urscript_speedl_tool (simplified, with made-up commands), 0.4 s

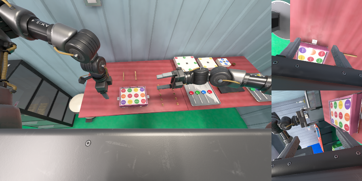R 129 419 295, -98 21 -6, 21 98 3, 100. L -168 473 277, 0 100 0, -7 0 100, 85. Base. Head 0 60. Camera 597, 0 86 50, 100 0 0

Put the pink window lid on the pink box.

halt
